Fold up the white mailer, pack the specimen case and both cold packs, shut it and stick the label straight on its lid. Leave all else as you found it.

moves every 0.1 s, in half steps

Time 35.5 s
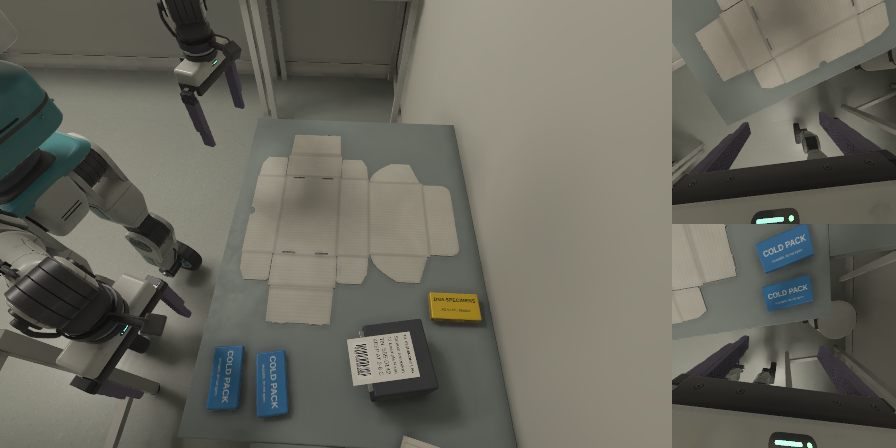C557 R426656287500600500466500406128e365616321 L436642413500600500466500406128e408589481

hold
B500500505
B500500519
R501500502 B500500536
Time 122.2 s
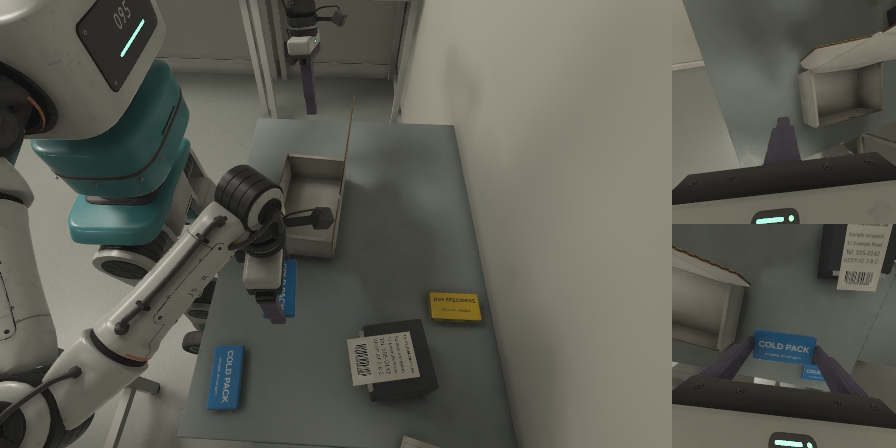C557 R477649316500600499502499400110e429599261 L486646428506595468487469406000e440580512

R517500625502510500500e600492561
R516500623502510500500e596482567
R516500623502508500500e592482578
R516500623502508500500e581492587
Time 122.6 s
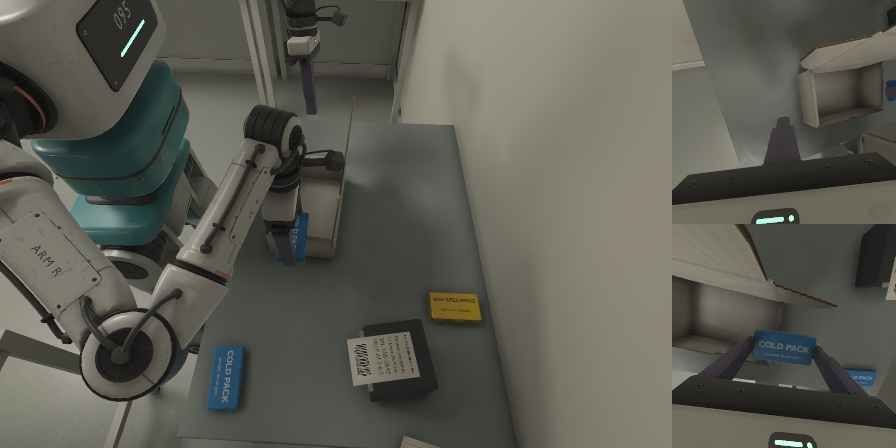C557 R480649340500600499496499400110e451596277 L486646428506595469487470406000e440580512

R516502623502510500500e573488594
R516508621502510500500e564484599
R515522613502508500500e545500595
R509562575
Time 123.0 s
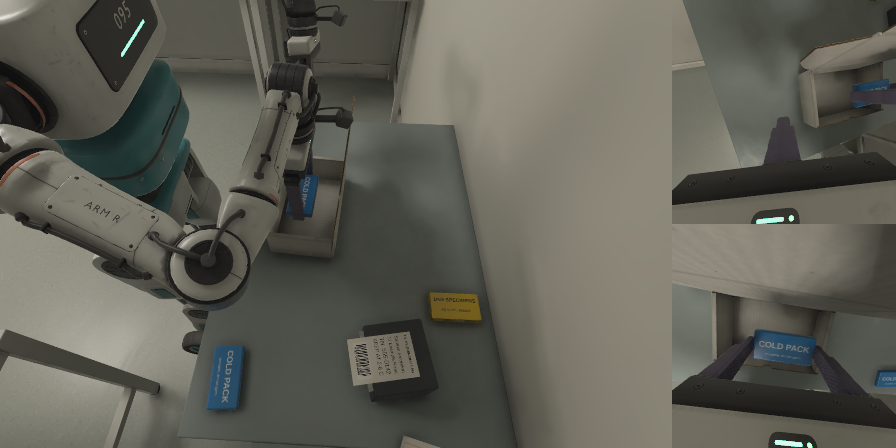C557 R484652370500600499488499401110e465594299 L486646428506595468487469406000e440580512

R504598536
R501598510
R500576500
R500552498
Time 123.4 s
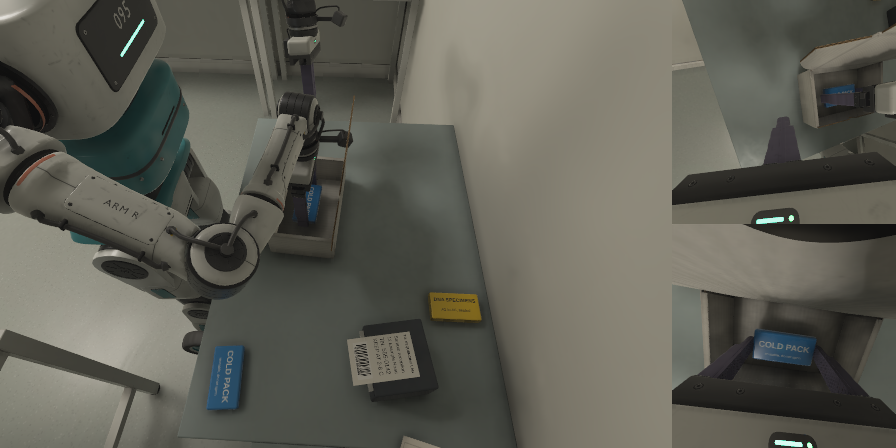C557 R484671375500600499488499401110e463603303 L486646428506595468487469406000e440580512

R500534498500500500515
R502516498
R500504500
hold
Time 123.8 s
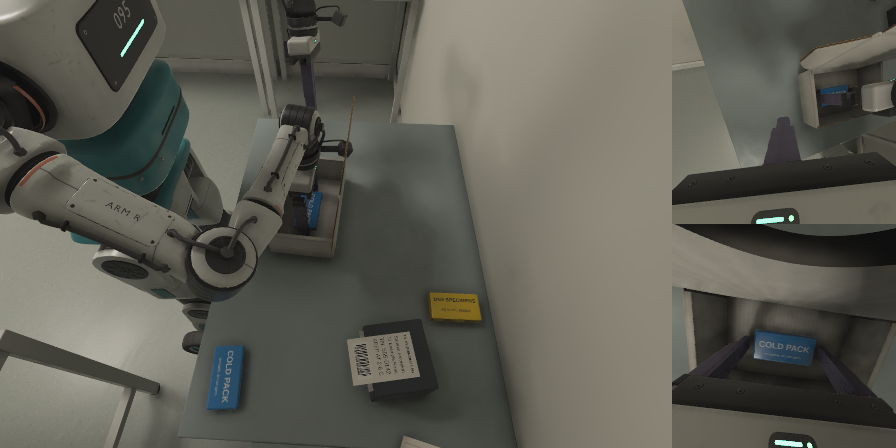C557 R485675375500600499488499401125e462605303 L486646428506595468487469406000e440580512

hold
hold
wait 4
R500452500
R500406500e519458492
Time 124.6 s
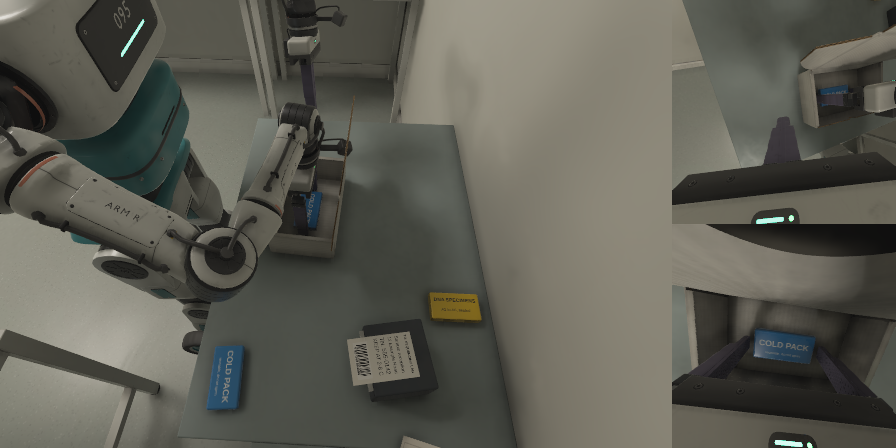C557 R484671375499600500488500401125e463604303 L486646428506595468487469406000e440580512

R499406492e517456488
R495426478500502500465e508466479
R490438447500500496500e492470447
R484448411499498492500
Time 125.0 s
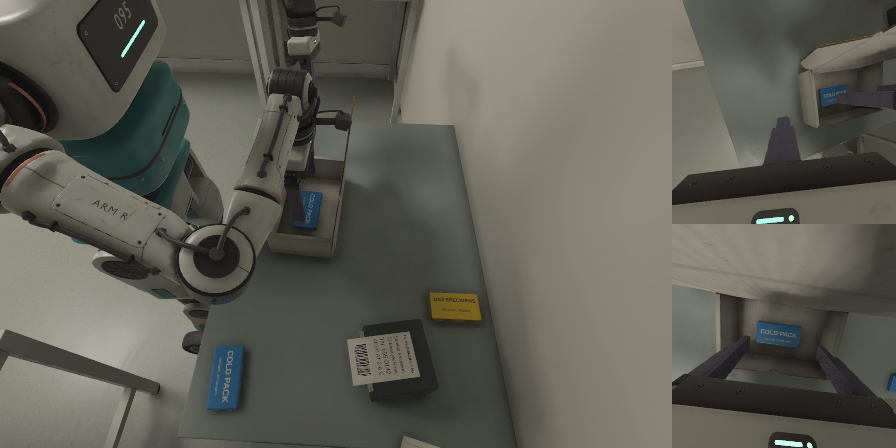C557 R483654369502600500487500401121e464596296 L486646428506595468487469406000e440580512

R479468388499498488500
R476490380498498484500
R476500378498498482500
R477502376498498482500
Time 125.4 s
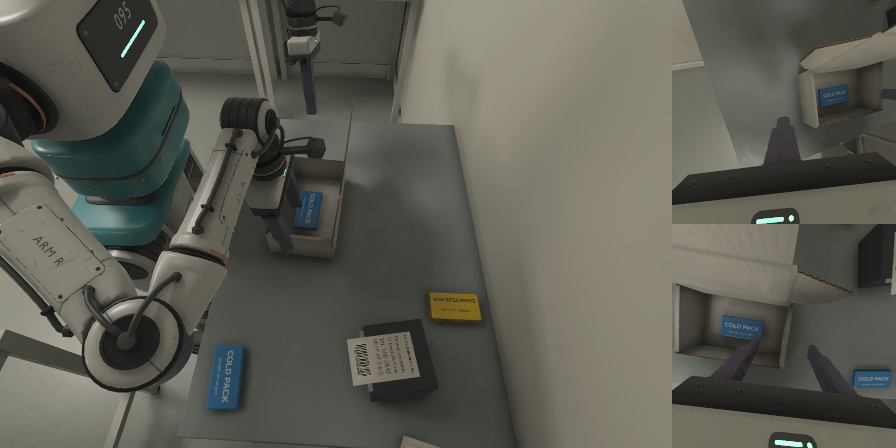C557 R478649343514599500489501401090e449592272 L486646428506595468487469406000e440580512

R485500375498498482500
R500500377498498482500
R531502386496498482500
R563500400496498482500
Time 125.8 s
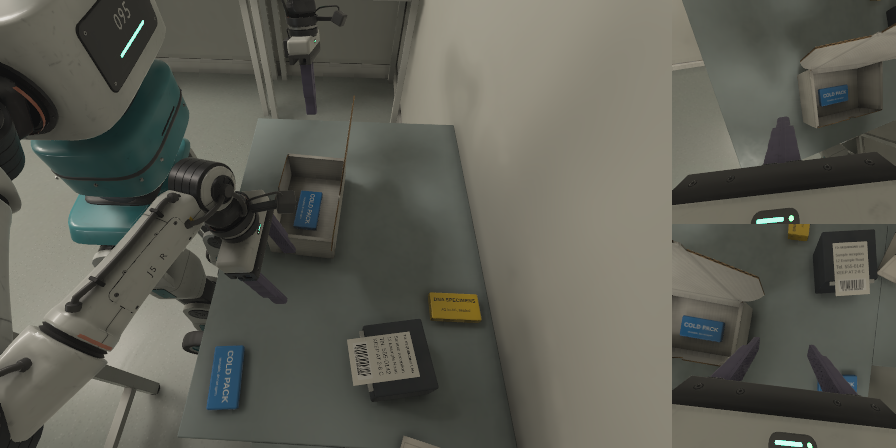C557 R479649317528596499491501400090e422583253 L486646428506595468487469406000e440580512

R591500421498500482500e468480488
R608500443498500482500e504492500
R619500470498498480500
R624500496498498480500
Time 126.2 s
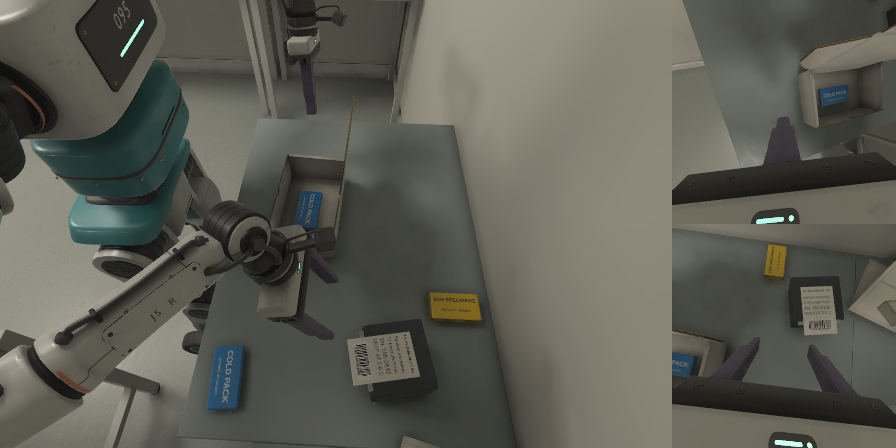C557 R499649304539592498492501400090e421582252 L486646428506595468487469406000e440580512

R626500511496498480500
R627500521498498480500
R624498530498500480500
R623500534498500482500e575524554
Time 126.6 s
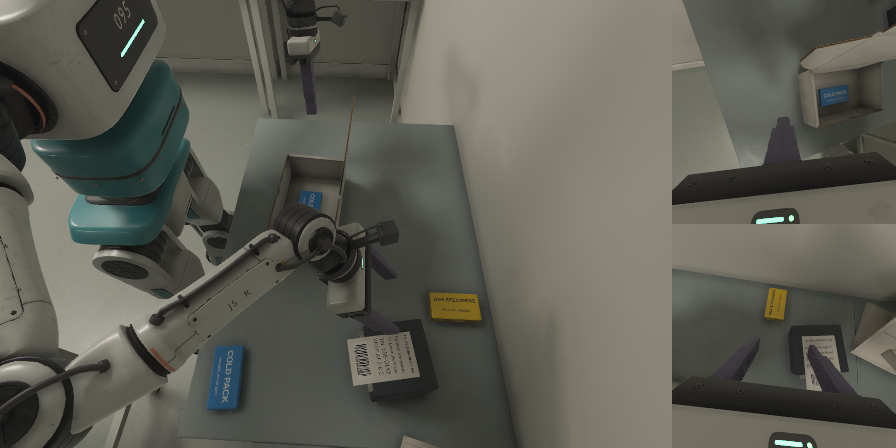C557 R529650307553585497494500400090e436589261 L486646428506595468487469406000e440580512

R619516534499500488500e576520562
R608534532
R571550524
R534558514
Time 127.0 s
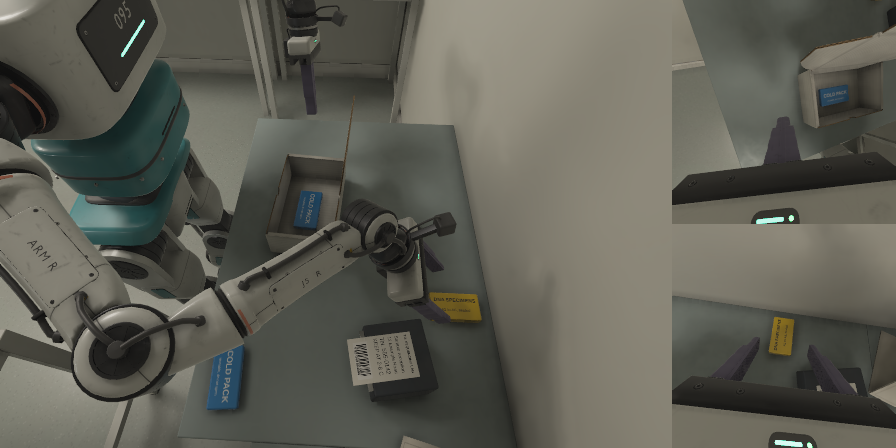C557 R550655312557582497494500400090e450593274 L486646428506595468487469406000e440580512

R511538507
R502514504
hold
hold
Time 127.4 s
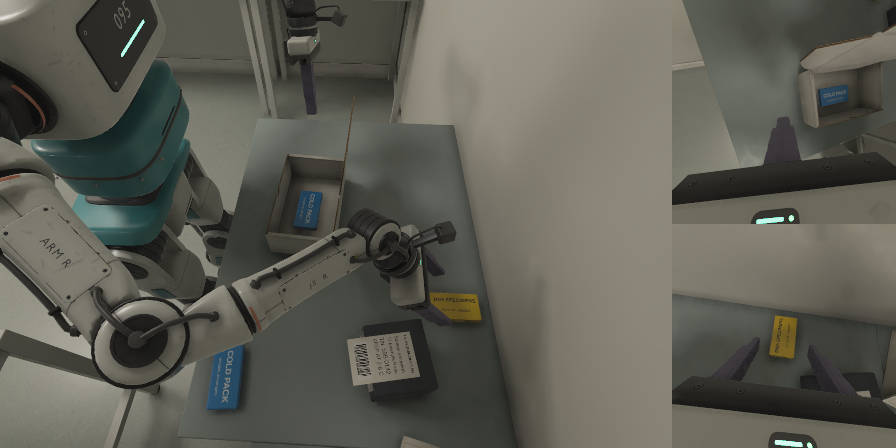C557 R553661313557582496494500400090e451596276 L486646428506595468487469406000e440580512

hold
R518524502500498500500
R536548502
R540560499
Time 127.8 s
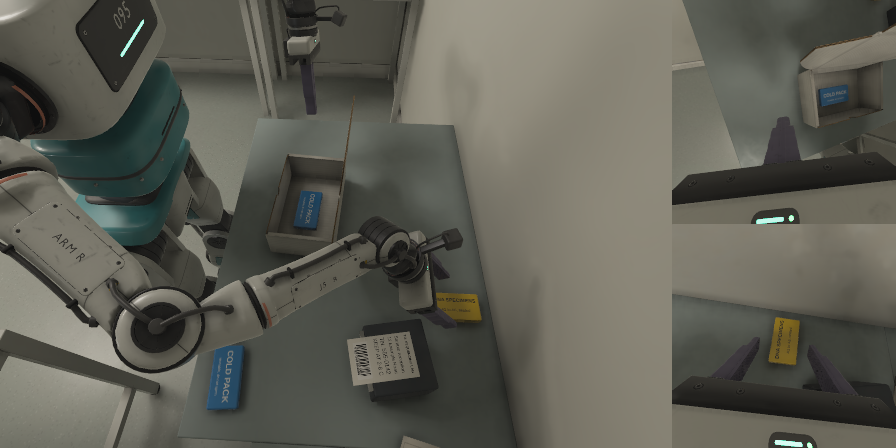C557 R558668314557582497495500400090e453598280 L486646428506595468487469406000e440580512

R538556500500500498463
R526536499
R512514501500500500500
R504504500
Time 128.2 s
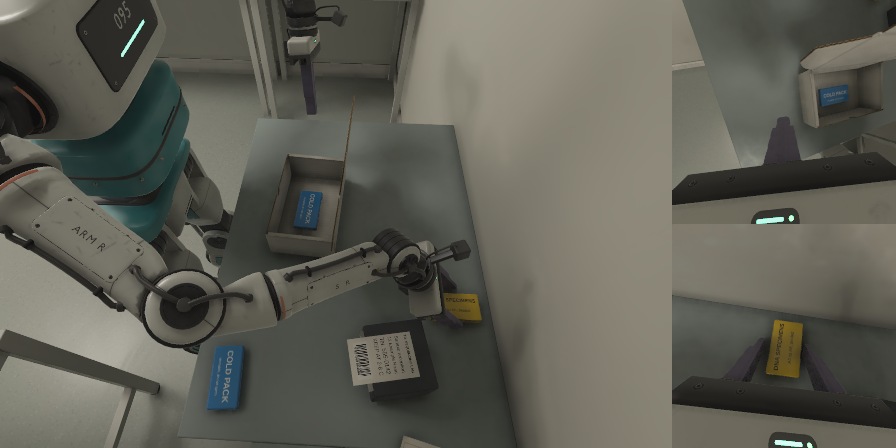C557 R563675314557582497495500400060e457601287 L486646428506595468487469406000e440580512

hold
hold
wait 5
R498502498
hold
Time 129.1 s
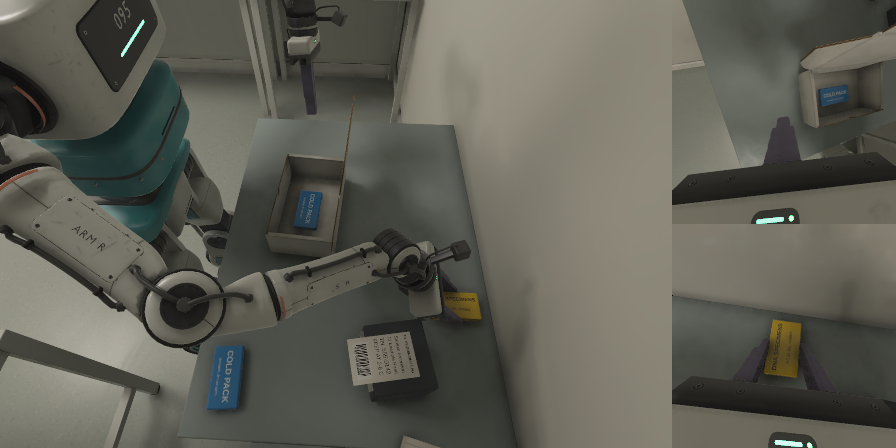C557 R562675313557582497495500400055e457601287 L486646428506595468487469406000e440580512

hold
hold
R500472500
R498440500e499470478
R492406501500496500500e496454464
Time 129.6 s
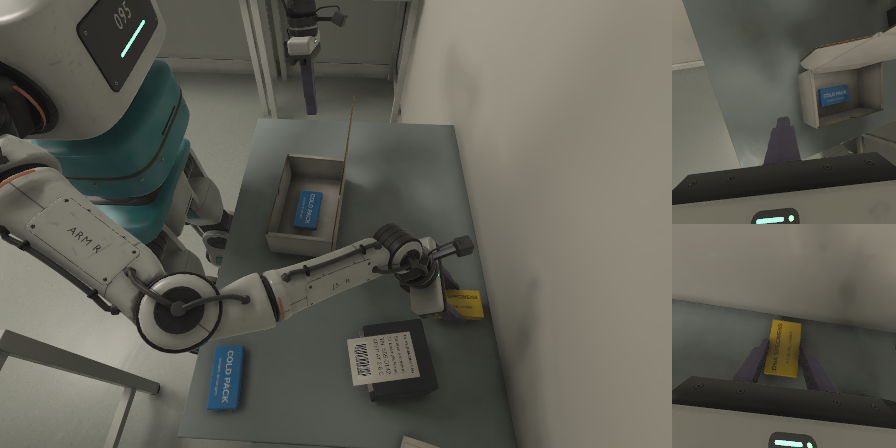C557 R562668313557582497495500400055e456598284 L486646428506595468487469406000e440580512

R474396499500490504500
R441412497499478506500
R409440495495466511500
R390470493495460511500
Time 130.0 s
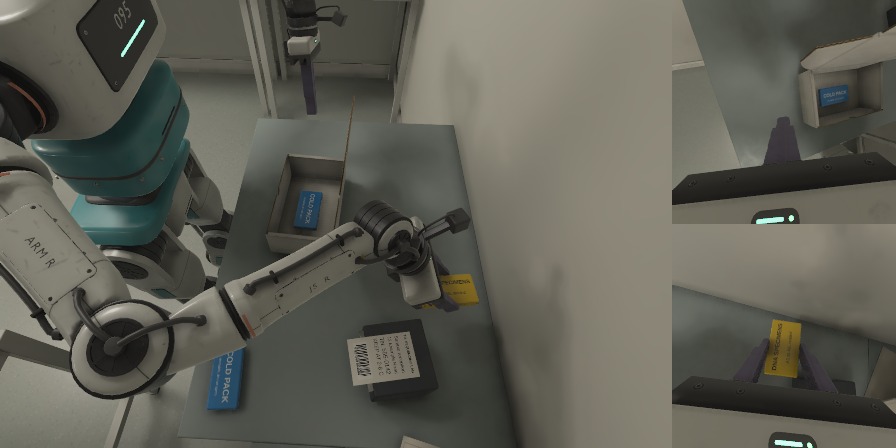C557 R553652313555584503507498400055e449590271 L486646428506595468487469406000e440580512

R382490494497458510500
R378500494499460510500
R379500496499460508500e417470443
R377500496499458508500
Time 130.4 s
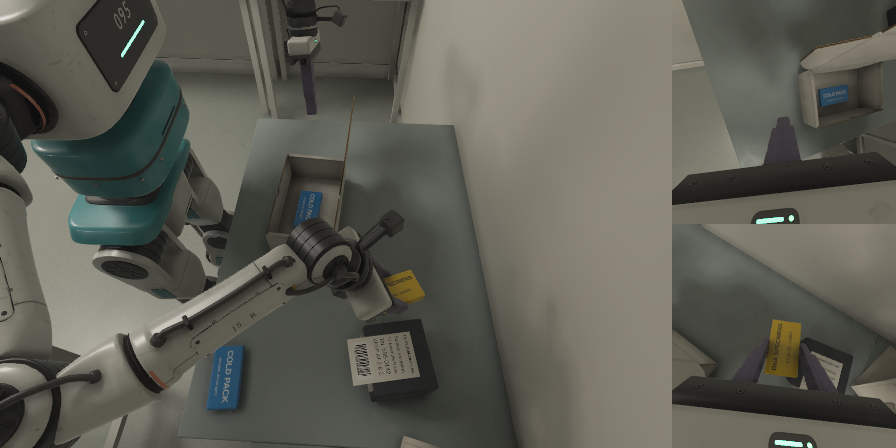C557 R524649311545588517540497408055e431585257 L486646428506595468487469406000e440580512

R377500494501458508500
R377502498503458506500
R382500508504458504500
R389500533504458502500
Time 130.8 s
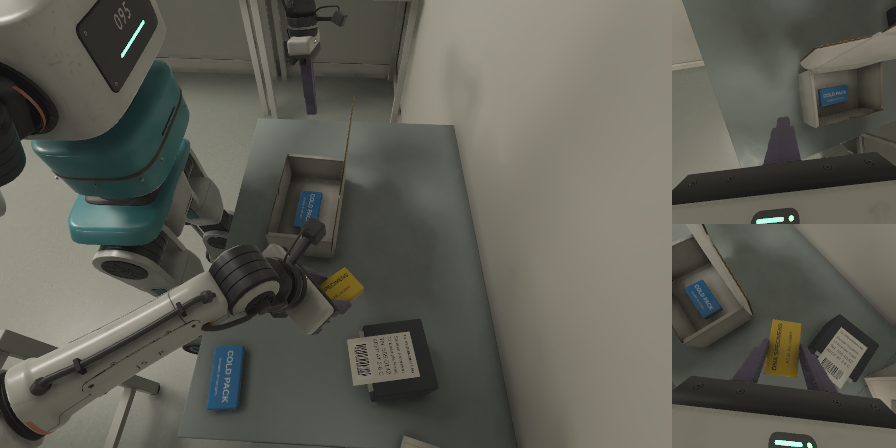C557 R497649311535589530566500425055e412578249 L486646428506595468487469406000e440580512

R403500562504458502500
R430500589504458502500
R458500606506458499500
R483500617508458499500
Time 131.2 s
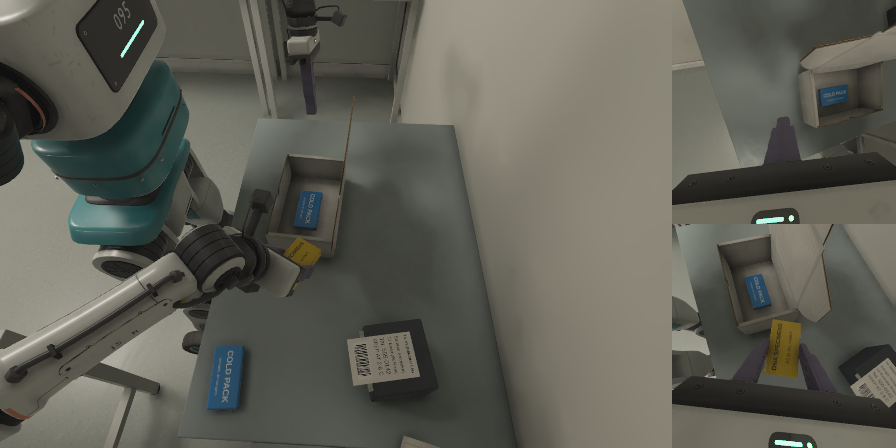C557 R481649328523588542586501450055e411578249 L486646428506595468487469406000e440580512

R502500621508460497500e592540531
R510500622510460497500e597538541
R512500619509462495500
R512500619509468495500
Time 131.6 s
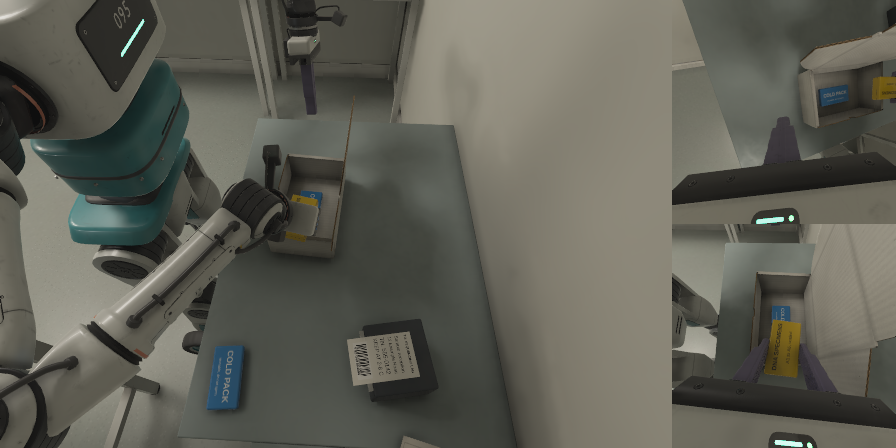C557 R482649355510584553598501478055e432588258 L486646428506595468487469406000e440580512

R511506613507476495500
R508540584506488497500
R504576548
R502584518
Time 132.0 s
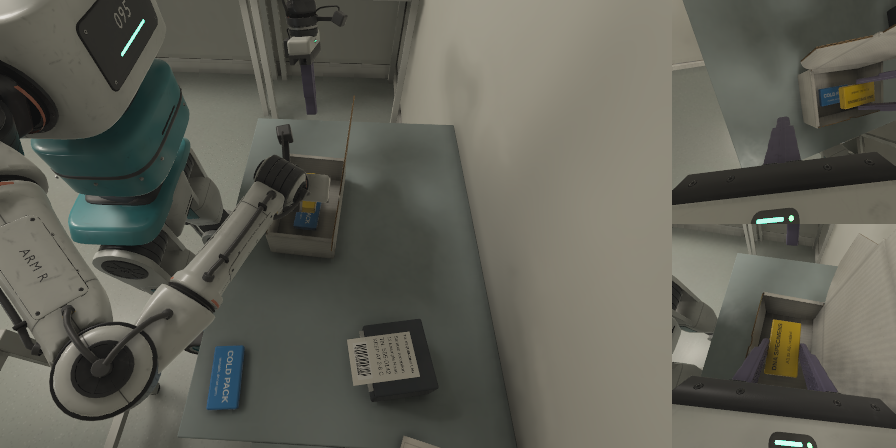C557 R484655373505582557600500490055e444597270 L486646428506595468487469406000e440580512

R500570502e497524510
R500550498
R500532498500500498515
R500516498
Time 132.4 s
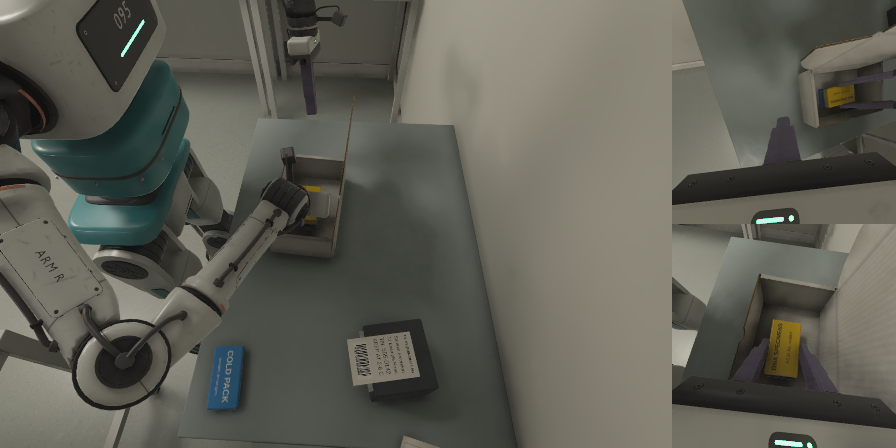C557 R484669375506582558600500490055e443602272 L486646428506595468487469406000e440580512

hold
hold
hold
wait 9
R502500502
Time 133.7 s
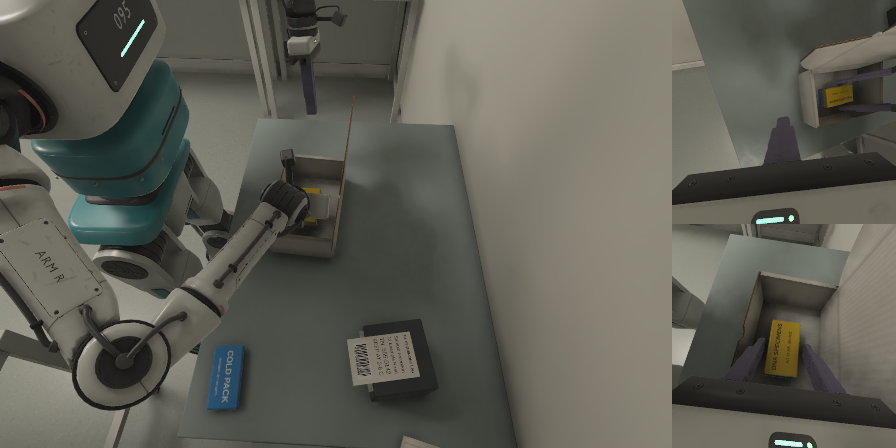C557 R484670374506582557599499490070e443602271 L486646428506595468487469406000e440580512

hold
hold
hold
R499454488
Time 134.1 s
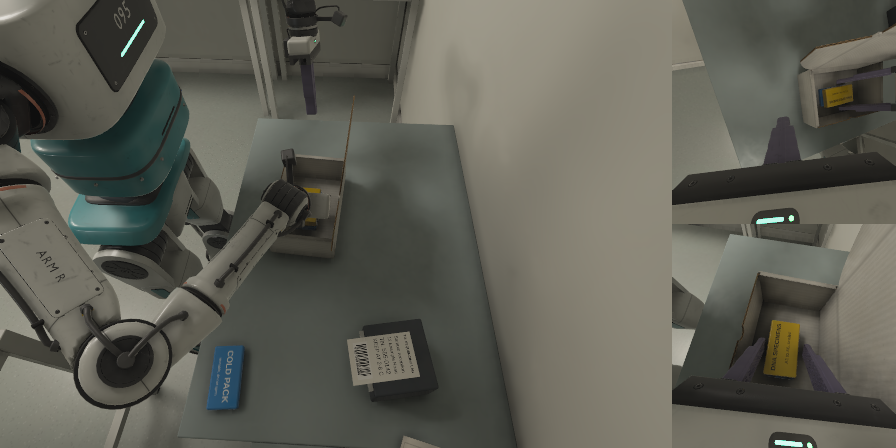C557 R484669374506582557599500490070e443602272 L486646428506595468487469406000e440580512

R497412478500500500519
R493414475
R488436469498500500500
R477456440486498502500
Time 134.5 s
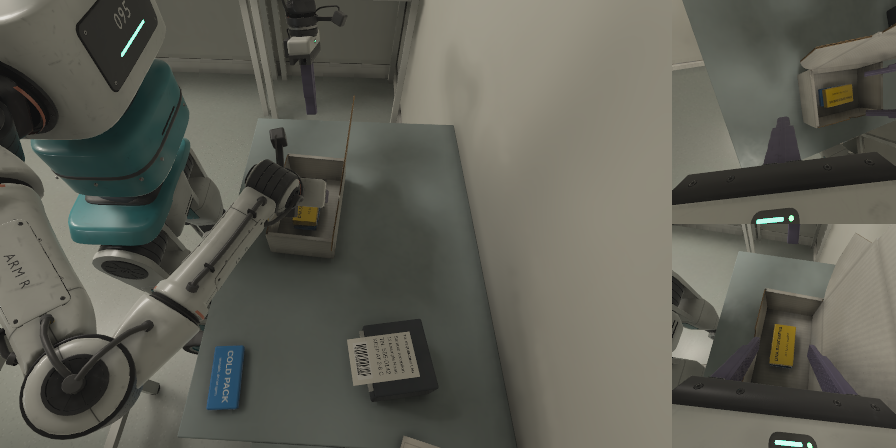C557 R482652367507583556599499490089e441594266 L486646428506595468487469406000e440580512

R465472409474496501500
R460486396466496500500
R457496390462496500500
R457502388460494501500e467462474
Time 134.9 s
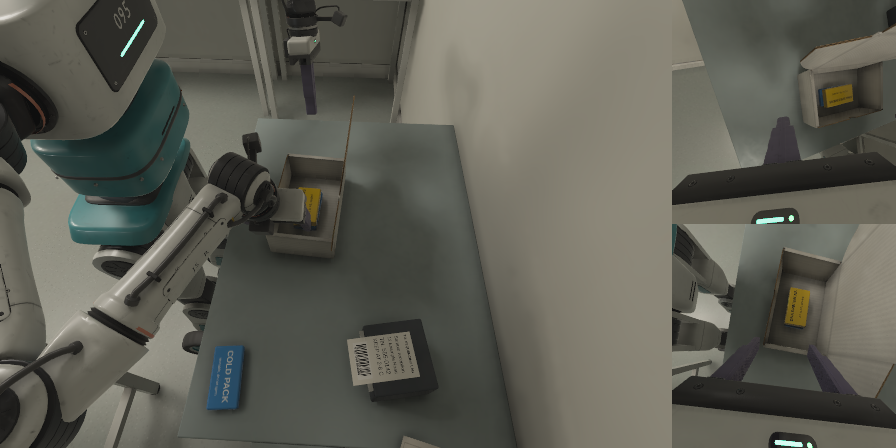C557 R473649344506594533600496493089e433585258 L486646428506595468487469406000e440580512

R457502388458494501500
R457502390458494501500
R457502388458494503500
R457502388458494503500
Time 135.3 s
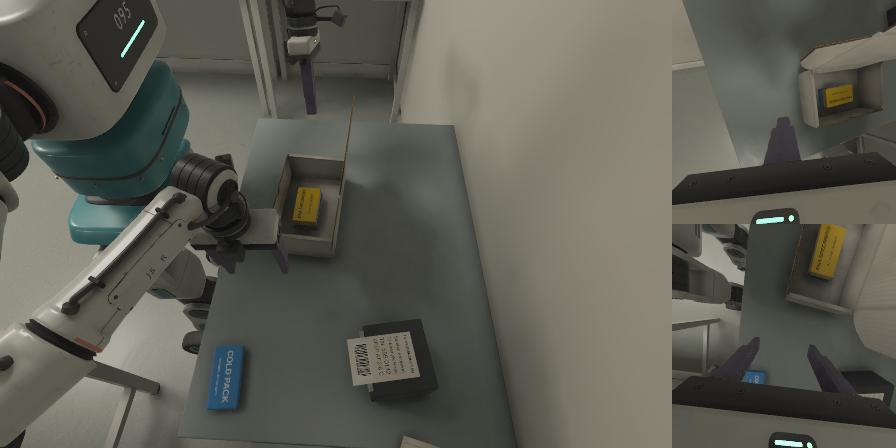C557 R464649320504600503600496499089e425579253 L486646428506595468487469406000e440580512

R457502388458494505500
R457502388456494505500
R457506388458494505500
R460524396468496504500
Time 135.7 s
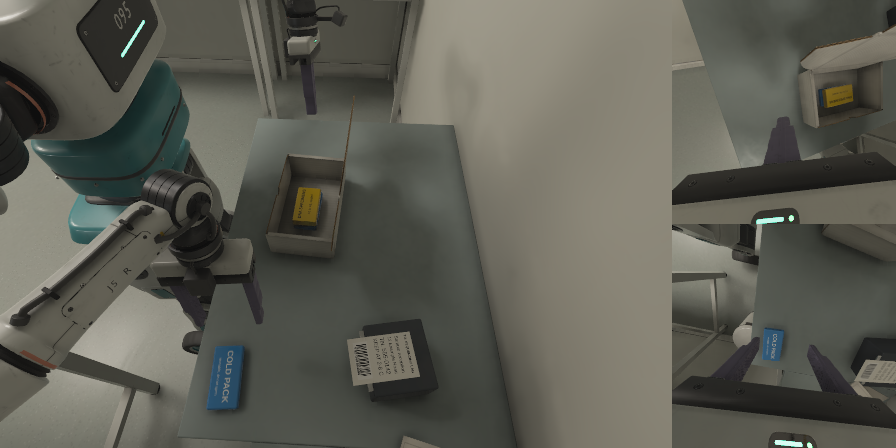C557 R454650296502596474600499504089e416577250 L486646428506595468487469406000e440580512

R465544407480498502500
R477556440
R489556471
R497536490
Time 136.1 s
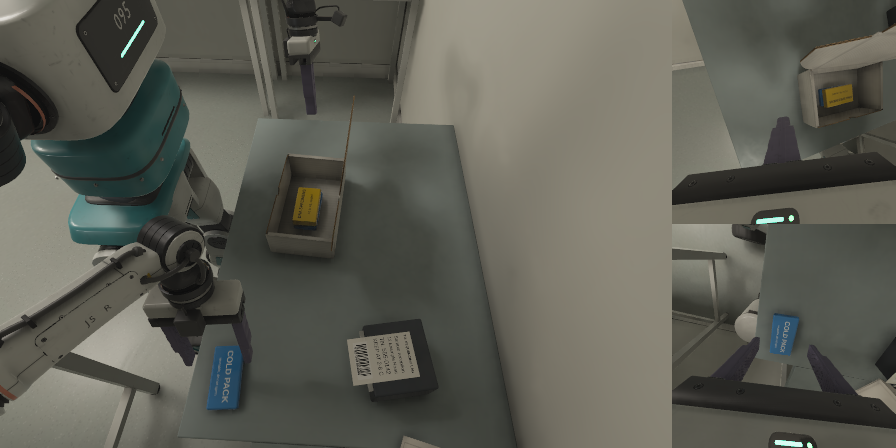C557 R450662285502595468600500504089e406576248 L486646428506595468487469406000e440580512

hold
hold
hold
hold
R499524494498500500500
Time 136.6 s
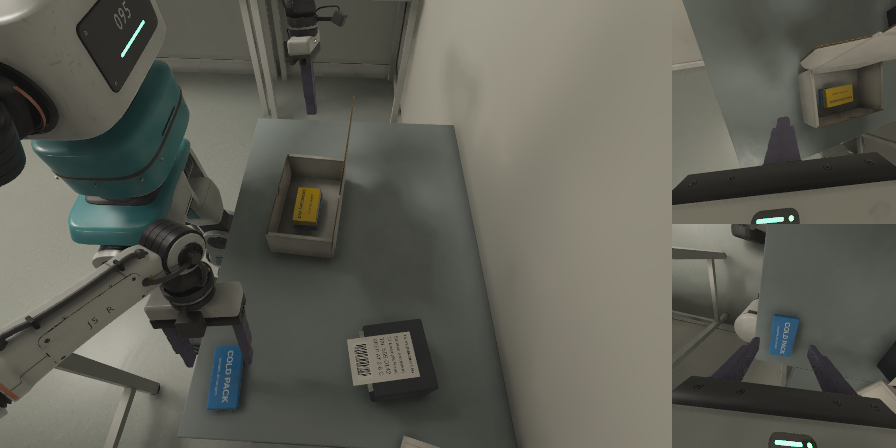C557 R450663285502595468600500504089e406576248 L486646428506595468487469406000e440580512

R498548486
R498556482
R498554484500502500463
R499536488
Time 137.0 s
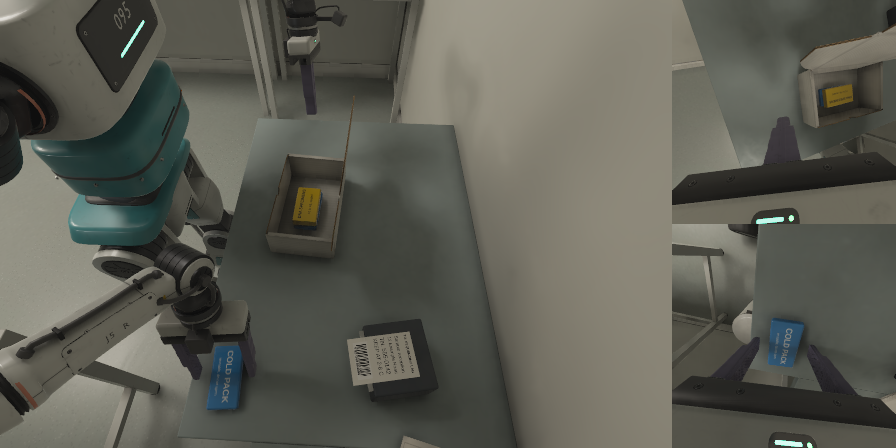C557 R450675281501594467600500504089e408579249 L486646428506595468487469406000e440580512

R499516494500500500500
hold
hold
hold
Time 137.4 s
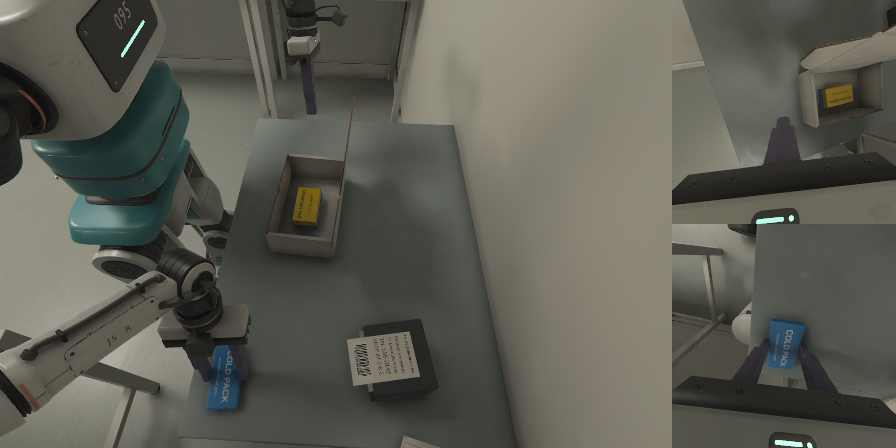C557 R450676281501594467600500504056e408580249 L486646428506595468487469406000e440580512

hold
hold
R500470500500500500496
R502438502
R505408511500502500500
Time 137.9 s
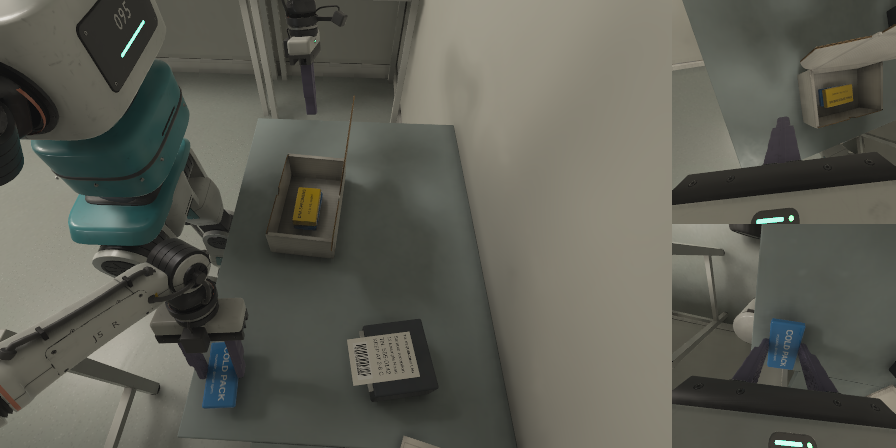C557 R450666281501594467600500504056e405577248 L486646428506595468487469406000e440580512

R509394525
R519410556500504502500e553500508
R532436585500506502500e607520524
R540464604498506500500e640532542
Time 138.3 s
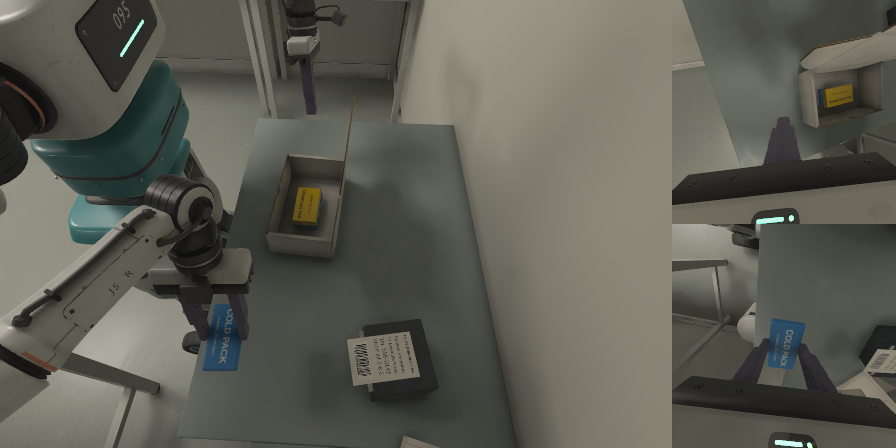C557 R455649295500594467600500500056e416577250 L486646428506595468487469406000e440580512

R542486614500504500500e646530563
R544494618500504500500e644506578
R544496618502506500500e633472591
R544496616502506500500e616452597
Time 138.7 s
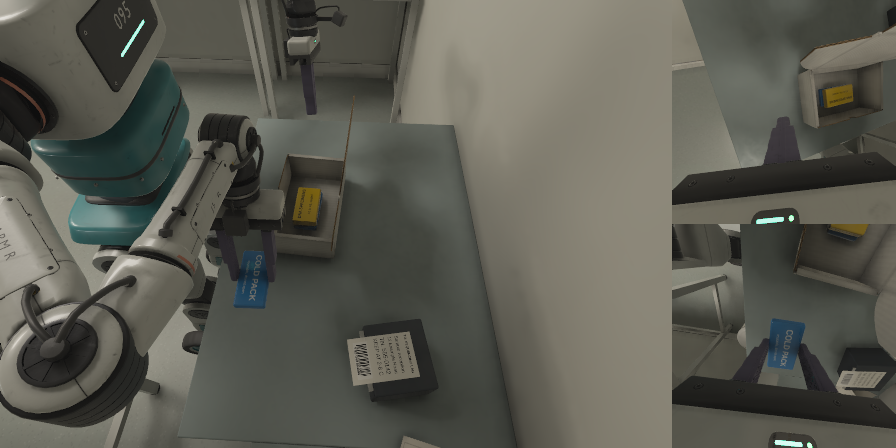C557 R465647321498594467600500496056e448578267 L486646428506595469487470406000e440580512

R542494616502504500500e599452605
R542494616502504500500e583462611
R544494616502506498500e566482613
R544494618502506498500e551498611
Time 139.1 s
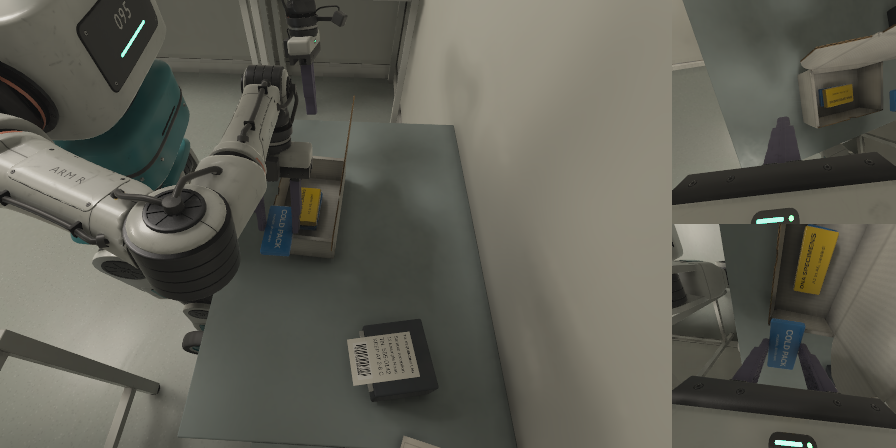C557 R474646346497594467600500491056e467570292 L486646428506595468487469406000e440580512

R542496618502504500500e541504612
R542496616502504500500
R541502610502504498500
R530538583
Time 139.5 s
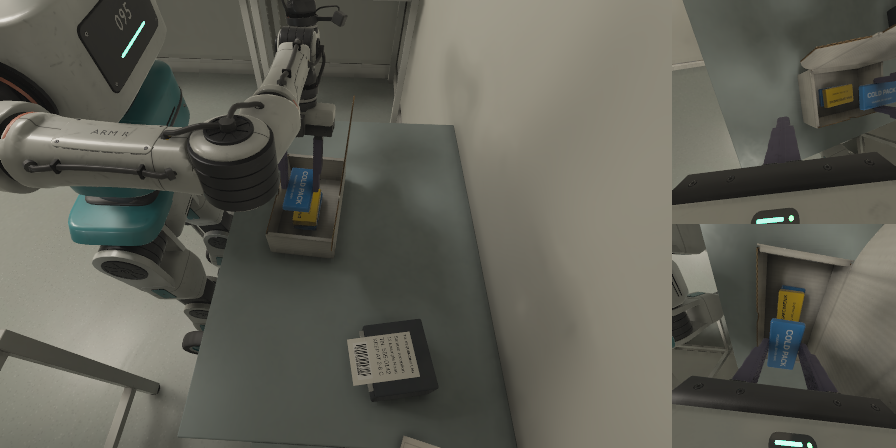C557 R483647371496594467599500488056e474571317 L486646428506595468487469406000e440580512

R518574548
R510584519
R502572504
R500552500
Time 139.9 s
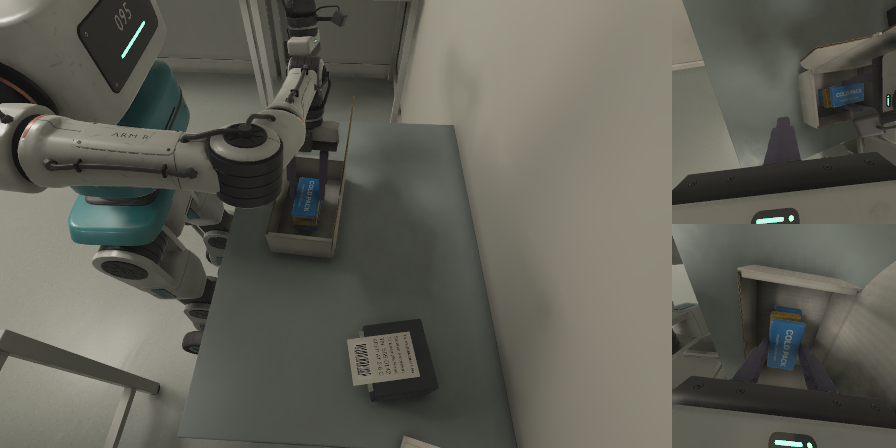C557 R485663375496594467599500488056e474581325 L486646428506595468487469406000e440580512

R500534500500500500514
R500516500
hold
hold
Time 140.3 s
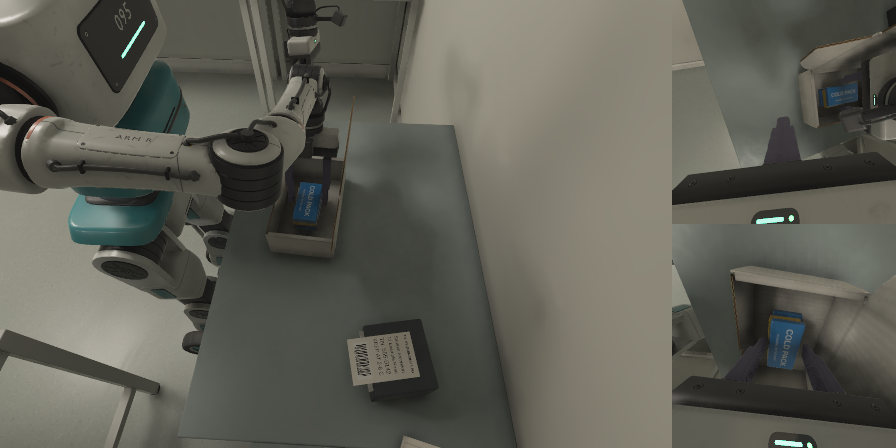C557 R485666375496594467599500488070e473583326 L486646428506595468487469406000e440580512

hold
hold
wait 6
R501454506e504466502
R501410512
